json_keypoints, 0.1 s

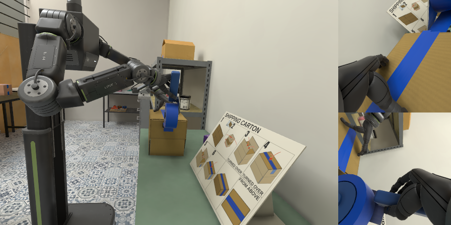R 521 -219 1094, 74 7 -67, 34 82 46, 18, tips 11 14 104, 18 44 102, 1 44 100, -9 38 96, -19 37 86. L 515 50 950, -1 -9 -100, -92 40 -3, 81, tips 12 31 89, 17 -110 89, 4 -109 92, -10 -111 87, -26 -105 70. Base. Camera 401 -973 1165, 13 97 -20, 99 -11 6
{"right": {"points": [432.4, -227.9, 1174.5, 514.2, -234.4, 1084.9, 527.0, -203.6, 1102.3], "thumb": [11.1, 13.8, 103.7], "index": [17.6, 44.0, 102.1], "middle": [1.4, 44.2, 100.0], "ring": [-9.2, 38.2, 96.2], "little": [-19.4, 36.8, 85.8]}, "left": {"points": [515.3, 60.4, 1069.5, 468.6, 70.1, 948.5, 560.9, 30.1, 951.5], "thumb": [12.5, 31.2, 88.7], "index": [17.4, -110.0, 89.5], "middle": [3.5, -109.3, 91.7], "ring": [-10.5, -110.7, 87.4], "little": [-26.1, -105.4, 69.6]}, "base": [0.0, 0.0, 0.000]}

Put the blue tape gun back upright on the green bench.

{"right": {"points": [433.0, -225.8, 1194.9, 516.9, -224.7, 1108.3, 524.7, -206.1, 1119.3], "thumb": [16.3, 43.7, 96.1], "index": [17.5, 42.8, 101.6], "middle": [3.3, 36.7, 95.3], "ring": [-9.5, 38.8, 96.4], "little": [-16.2, 30.1, 81.1]}, "left": {"points": [516.8, 58.8, 1062.3, 466.1, 69.7, 943.0, 558.3, 29.4, 942.5], "thumb": [14.3, 30.2, 89.6], "middle": [5.5, -100.3, 96.7], "ring": [-10.6, -110.4, 87.5], "little": [-26.3, -105.9, 69.4]}, "base": [0.0, -0.2, 0.000]}
